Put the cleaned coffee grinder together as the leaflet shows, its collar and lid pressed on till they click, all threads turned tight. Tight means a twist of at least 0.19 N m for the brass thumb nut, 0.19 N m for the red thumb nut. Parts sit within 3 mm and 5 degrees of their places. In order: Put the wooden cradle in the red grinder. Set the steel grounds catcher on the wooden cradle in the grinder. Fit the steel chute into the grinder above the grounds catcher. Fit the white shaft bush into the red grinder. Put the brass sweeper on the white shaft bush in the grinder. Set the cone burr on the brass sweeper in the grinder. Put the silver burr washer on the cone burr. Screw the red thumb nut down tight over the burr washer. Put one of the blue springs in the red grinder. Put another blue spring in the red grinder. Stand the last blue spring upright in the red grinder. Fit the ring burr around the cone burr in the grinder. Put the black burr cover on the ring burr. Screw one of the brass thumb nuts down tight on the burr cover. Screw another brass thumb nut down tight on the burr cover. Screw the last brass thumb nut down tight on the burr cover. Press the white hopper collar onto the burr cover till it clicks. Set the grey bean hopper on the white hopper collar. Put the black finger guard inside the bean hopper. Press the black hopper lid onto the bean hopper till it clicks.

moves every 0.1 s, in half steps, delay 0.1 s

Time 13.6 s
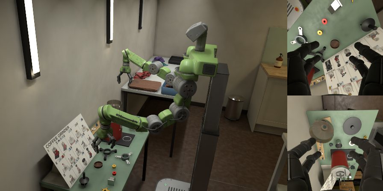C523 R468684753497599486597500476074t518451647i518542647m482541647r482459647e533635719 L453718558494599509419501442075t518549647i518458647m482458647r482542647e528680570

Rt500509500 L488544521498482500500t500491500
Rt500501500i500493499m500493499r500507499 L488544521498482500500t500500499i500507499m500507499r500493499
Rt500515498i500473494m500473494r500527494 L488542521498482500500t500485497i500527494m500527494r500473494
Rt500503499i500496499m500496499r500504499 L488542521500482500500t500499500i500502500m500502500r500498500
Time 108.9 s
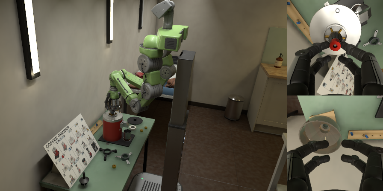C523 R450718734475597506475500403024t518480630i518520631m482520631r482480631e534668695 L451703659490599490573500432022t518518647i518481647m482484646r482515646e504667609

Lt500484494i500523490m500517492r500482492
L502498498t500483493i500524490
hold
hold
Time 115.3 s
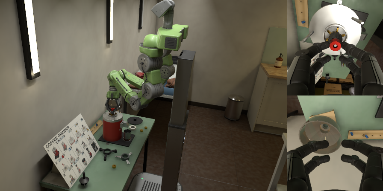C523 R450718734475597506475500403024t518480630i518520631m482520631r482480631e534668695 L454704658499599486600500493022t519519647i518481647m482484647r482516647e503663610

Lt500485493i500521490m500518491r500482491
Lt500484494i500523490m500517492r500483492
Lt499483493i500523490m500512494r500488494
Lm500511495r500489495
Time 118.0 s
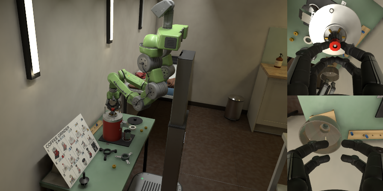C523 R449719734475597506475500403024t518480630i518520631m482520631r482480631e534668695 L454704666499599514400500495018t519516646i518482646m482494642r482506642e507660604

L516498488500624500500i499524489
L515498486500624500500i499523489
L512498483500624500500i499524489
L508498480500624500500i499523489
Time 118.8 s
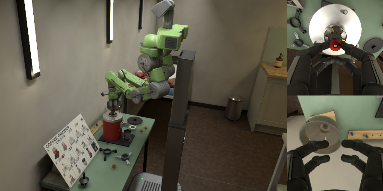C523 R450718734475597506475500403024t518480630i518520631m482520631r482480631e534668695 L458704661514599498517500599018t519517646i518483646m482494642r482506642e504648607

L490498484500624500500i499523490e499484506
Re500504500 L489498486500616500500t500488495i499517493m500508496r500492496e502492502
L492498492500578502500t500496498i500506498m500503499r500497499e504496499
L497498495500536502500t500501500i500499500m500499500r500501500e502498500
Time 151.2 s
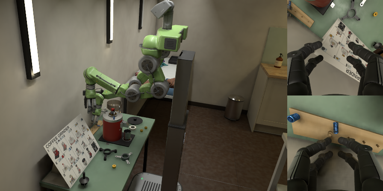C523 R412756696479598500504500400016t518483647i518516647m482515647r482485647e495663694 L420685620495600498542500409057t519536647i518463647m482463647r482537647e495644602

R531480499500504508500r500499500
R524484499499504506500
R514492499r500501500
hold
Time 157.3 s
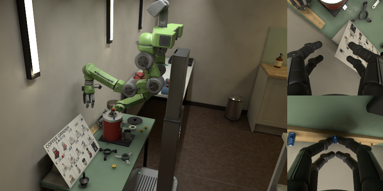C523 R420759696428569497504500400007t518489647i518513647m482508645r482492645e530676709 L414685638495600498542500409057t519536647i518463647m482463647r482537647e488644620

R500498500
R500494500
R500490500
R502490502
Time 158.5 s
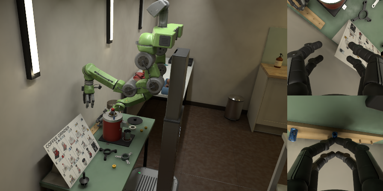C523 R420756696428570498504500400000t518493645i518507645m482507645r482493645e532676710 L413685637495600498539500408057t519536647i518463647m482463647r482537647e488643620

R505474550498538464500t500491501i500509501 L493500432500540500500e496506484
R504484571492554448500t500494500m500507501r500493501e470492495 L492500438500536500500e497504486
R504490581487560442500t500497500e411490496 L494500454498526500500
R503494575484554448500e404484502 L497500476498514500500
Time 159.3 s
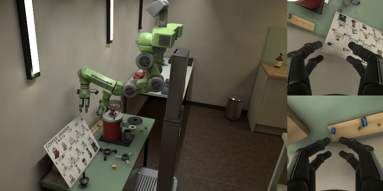C523 R422750718476596512452499412018t518483646i518517647m482517646r482483646e513672710 L410685621495600499509500400057t519536647i518463647m482463647r482537647e488643616

hold
R502500500500500500500
hold
R500512502
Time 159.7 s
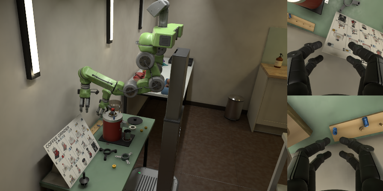C523 R423750718477596513451500413019t518483646i518517647m482517646r482483646e513672710 L411685621495600499509500400057t519536647i518463647m482463647r482537647e489643616

R498530502
R500542502
R500542502
R504534499
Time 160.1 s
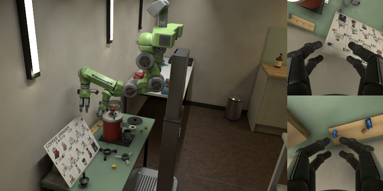C523 R422755719477597513451500413019t518483646i518517647m482517646r482483646e510672710 L411685621495600499509500400057t519536647i518463647m482463647r482537647e489643616

hold
R502502500
hold
hold
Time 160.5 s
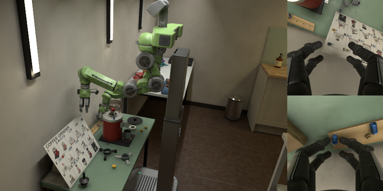C523 R423760718477597513451500413019t518483646i518517647m482517646r482483646e509672710 L411685621495600499509500400057t519536647i518463647m482463647r482537647e489643616

Rt500505500i500495500m500496500r500504500
hold
Ri500495500m500496500r500504500
Rt500505500i500494500m500496500r500504500
Rt501500500i500499499m500496500r500504500
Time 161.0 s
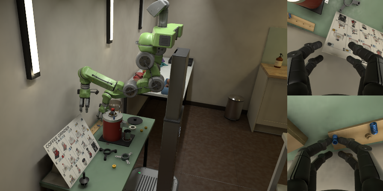C523 R423760719477597513451500413011t518487647i518514647m482514646r482486646e509672710 L411685621495600499509500400057t519536647i518463647m482463647r482537647e489643616

Ri500500499m500496500r500504500
Rm500495500r500504500
Rr500504500
Rt499500500m500495500r500504500
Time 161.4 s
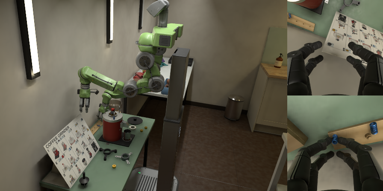C523 R423760719477597513451500413011t519486647i518513647m482509646r482491646e509672710 L411685621495600499509500400057t519536647i518463647m482463647r482537647e489643616

Rt499501500m500499500r500501500
Rt500505498i500494498m500495497r500505497
Rt500509497i500488496m500490495r500510495
Rt500510496i500486495m500487494r500513494
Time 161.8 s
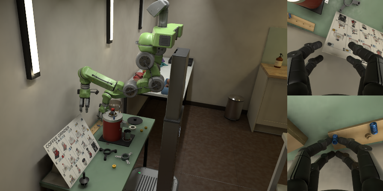C523 R423760719477597513451500413010t518487647i518513646m482507646r482493646e509672710 L411685621495600499509500400057t519536647i518463647m482463647r482537647e489643616

Ri500487495
hold
hold
R502474500
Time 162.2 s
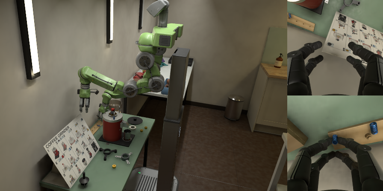C523 R423760719477597513451500413007t518489646i518512646m482505646r482494646e509672710 L411685621495600499509500400057t519536647i518463647m482463647r482537647e489643616

R502446498
R504424483
R510416463500498500500
R513406442
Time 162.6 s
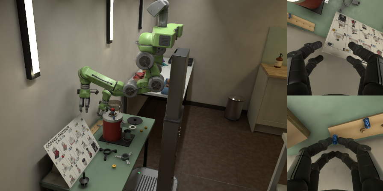C523 R423750717477596513451500413007t518489646i518512646m482505646r482494646e513672710 L411685621495600499509500400057t519536647i518463647m482463647r482537647e489643616

R514400429500496498500
R515398423 L502498500
R515398421500496498500
R515400421
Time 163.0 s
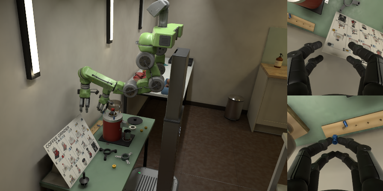C523 R425730704477596512453500412007t518489646i518512646m482505646r482494646e516671708 L411685621495600499509500400057t519536647i518463647m482463647r482537647e488642616

R517400420500496498500
R518400418500496498500
R518402418498496498500
R522410415498496498500
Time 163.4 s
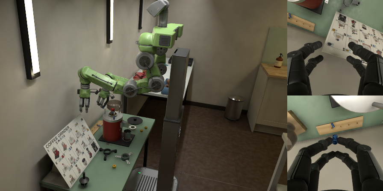C523 R428709687476596512456500410007t518489646i518512646m482505646r482494646e514668704 L411685621495600499509500400057t519536647i518463647m482463647r482537647e488642616

R526424416500496498500
R525456431
R522486452500498500500
R515502476
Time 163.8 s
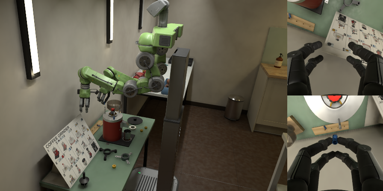C523 R433695671476596511458500409007t518489646i518512646m482505646r482494646e511663698 L411685621495600499509500400057t519536647i518463647m482463647r482537647e488642616

hold
hold
hold
R504502499500498498500
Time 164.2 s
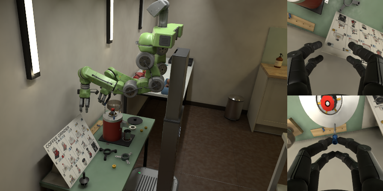C523 R434695668476596511458500409007t518489646i518512646m482505646r482494646e511663697 L411685621495600499509500400057t519536647i518463647m482463647r482537647e488642616

R506504499
R504512499
R502518502
R502524502
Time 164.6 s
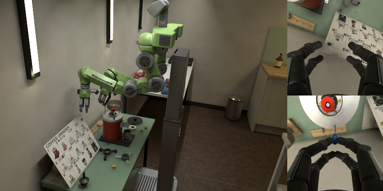C523 R435696667477597511459500409007t518489646i518512646m482505646r482494646e511664697 L411685621495600499509500400057t519536647i518463647m482463647r482537647e488642616

R504530501
R502534502
R502534502
R504534501
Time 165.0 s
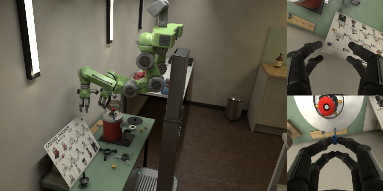C523 R435703667477597511459500409007t518489646i518512646m482505646r482494646e513666698 L411685621495600499509500400057t519536647i518463647m482463647r482537647e488642616

R504532499
R502530500
R502528502
R504516501
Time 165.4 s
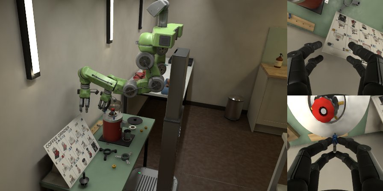C523 R435710667477597511459500409007t518488646i518511646m482505646r482494646e514668698 L411685621495600499509500400057t519536647i518463647m482463647r482537647e488642616

hold
hold
hold
Rt500504498i500493497m500494497r500506497
Rt500499500i500499500m500499500r500501500
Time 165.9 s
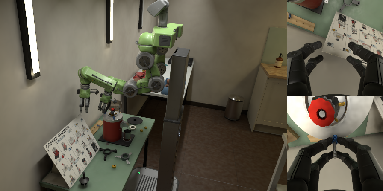C523 R435712667477597510459500409007t518488646i518512646m482505646r482494646e514668699 L411685621495600499509500400057t519536647i518463647m482463647r482537647e488642616

Ri500501500m500501500r500499500
R502500502t500499500i500502500m500502500r500498500
Rt500498500i500502500m500502500r500498500
Rt500497500i500503500m500503500r500497500
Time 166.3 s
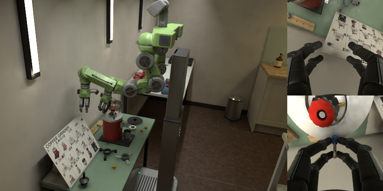C523 R435712667477597510459500409011t518486647i518513646m482507646r482492646e514668699 L411685621495600499509500400057t519536647i518463647m482463647r482537647e488642616

Ri500503500m500504500r500496500
Rt500499500i500501500m500507500r500494500
hold
Rr500496500
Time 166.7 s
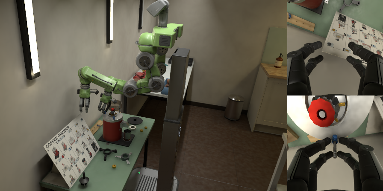C523 R435712667477597510459500409016t518484647i518516646m482512646r482487646e514668699 L411685621495600499509500400057t519536647i518463647m482463647r482537647e488642616

R502486502t500498500i500502500m500504500r500496500
R502464502
R502440500m500503500
R502424500
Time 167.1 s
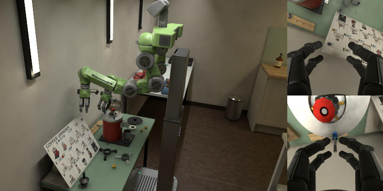C523 R435707667477597510459500409019t518482647i518517646m482517646r482483646e514668699 L411685621495600499509500400057t519536647i518463647m482463647r482537647e488642616

R499428506503500505500
R492448518508498517500
R484472537516494535500
R474488555523492554500
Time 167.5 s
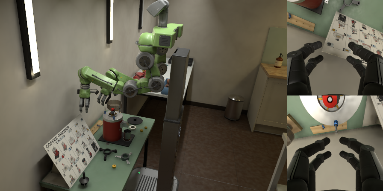C523 R433695670468594513460500408019t518482647i518518646m482518646r482483646e513665698 L411685621495600499509500400057t519536647i518463647m482463647r482537647e488642616

R473498560524490560500
R477500550520492553500
R485500532512494536500
R495500513506496517500
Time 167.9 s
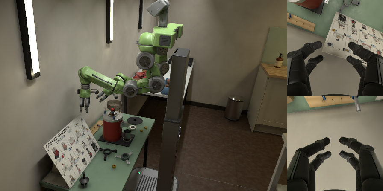C523 R427693681436573523466500406019t518482647i518518646m482518646r482483646e527671706 L411685621495600499509500400057t519536647i518463647m482463647r482537647e488642616

hold
hold
hold
R502498502t500497501i500503501m500503501r500497501
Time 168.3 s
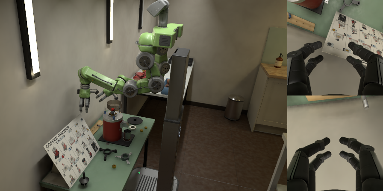C523 R426693682433570523467500406019t518482647i518518646m482518646r482483646e530672707 L411685621495600499509500400057t519536647i518463647m482463647r482537647e488642616

Rt500484504i500517504m500516504r500483504
Rt500468505i500536505m500536505r500463505
Rt500454500i500548500m500548500r500452500
Rt500459496i500541496m500541496r500459496
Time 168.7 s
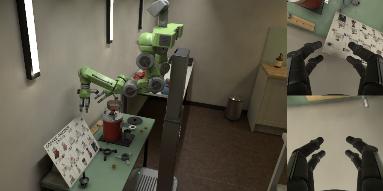C523 R426693682433570523467500406066t518459652i518541652m482541652r482459652e530672708 L411685621495600499509500400057t519536647i518463647m482463647r482537647e488642616

hold
hold
hold
hold
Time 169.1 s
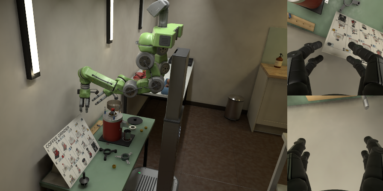C523 R426693682433570523467500406126t518426647i518573647m482573647r482427647e530672708 L411685621495600499509500400057t519536647i518463647m482463647r482537647e488642616

R499510506500498502500t501511500i500495500m500495500r500506500
R496520511500494502500t501513500i500489500m500489500r500511500
R497526513500492500500i500489500m500489500r500512500
R497526513500494500500t500507499i500490499m500489499r500511499
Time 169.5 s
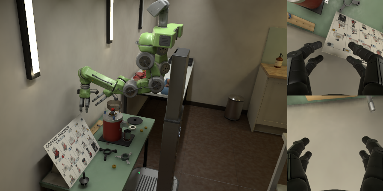C523 R425696683432570522470500405113t519437647i518565647m482566647r482435647e531672708 L411685621495600499509500400057t519536647i518463647m482463647r482537647e488642616

R497526515500494500500t500506500i500490500m500489500r500511500
R495526515500492500500t500505500i500490500m500489500r500511500
R497526513500492500500t500505500i500489500m500488500r500512500
R497526513500492500500t500506500i500489500m500489498r500512497
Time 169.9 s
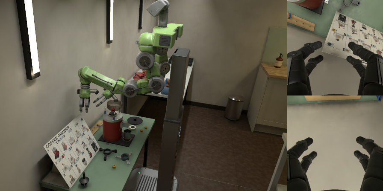C523 R424702686431570519474500403094t519444647i518554647m482553647r482448647e533673710 L411685621495600499509500400057t519536647i518463647m482463647r482537647e488642616

R497526513498492500500t500507500i500489496m500489494r500512493
R495526515500492500500t500508500i500489491m500488488r500513487
R497526513500492500500t500509498i500488485m500487486r500512487
R497524513500494500500t500509494i500489487m500489489r500510490
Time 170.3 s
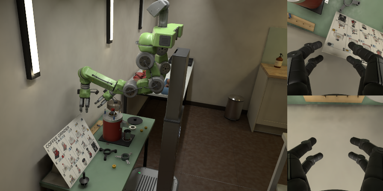C523 R422708688430570515480501402070t519452647i518538641m482537638r482465637e536673711 L411685621495600499509500400057t519536647i518463647m482463647r482537647e488642616

R497526513500494500500t500509491i500490492m500490495r500510496
R497526513500492500500t500509488i500490497m500490499r500509499
R496526511500492500500t500511489i500489499m500490500r500505500
R496526511500494500500t500510493i500495500m500495500r500505500
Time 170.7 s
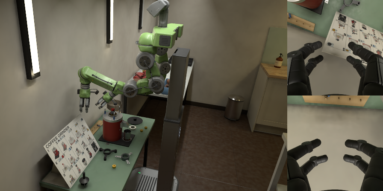C523 R421713691430571511485500401044t519465636i518526631m482524631r482477631e537674711 L411685621495600499509500400057t519536647i518463647m482463647r482537647e488642616

R496528509500494500500t500508497i500495500m500496500r500505500
R498528511500494500500t500507499i500496500r500504500
R498528509498494502500t500506500i500497500
R498528509498494502500t500505500i500498500
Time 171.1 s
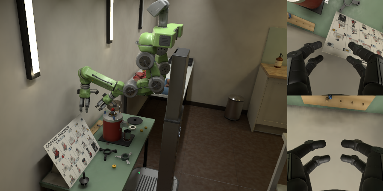C523 R420719693430571508489500401027t519476631i518519631m482519631r482481631e538674711 L411685621495600499509500400057t519536647i518463647m482463647r482537647e488642616

R500528508500494500500t500505500
R497526507500494500500t500500499i500498499m500497499r500502499
R499530506500494500500t500502499i500495498m500494498r500505498
R499528506500496502500t500501500i500500501m500500499r500500501
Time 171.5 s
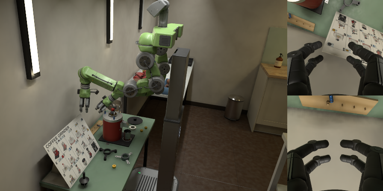C523 R419726694429571504494500400021t519480630i518517630m482517631r482483630e538674711 L411685621495600499509500400057t519536647i518463647m482463647r482537647e488642616

R499528506500496502500i500501501r500499501
R499528506500496500500m500503501
R499530506500494500500
R497528507i500501500r500499500
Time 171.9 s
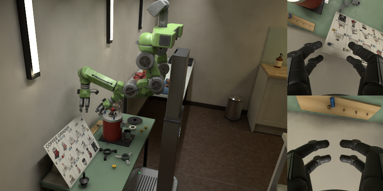C523 R419732695429570502497500400020t519481631i518517631m482518630r482483631e538675711 L411685621495600499509500400057t519536647i518463647m482463647r482537647e488642616

R499528504500496502500
R501528504
R500528502500496500500
R498528502
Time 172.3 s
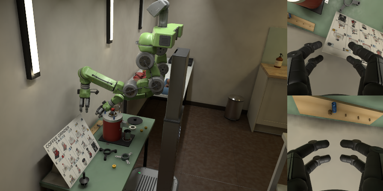C523 R418738696428570501499500400020t519481631i518518631m482518631r482482631e536675711 L411685621495600499509500400057t519536647i518463647m482463647r482537647e488642616

R498530502498498500500
R500530502500498502500
R500528500500498502500
R502530498
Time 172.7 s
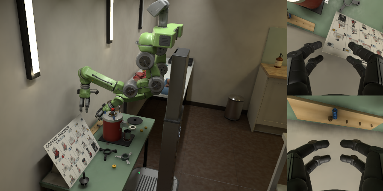C523 R417744696428569499501501400020t519481631i518518631m482518631r482482631e534675710 L411685621495600499509500400057t519536647i518463647m482463647r482537647e488642616

R502530498
R500528498
R502530500
R500528500
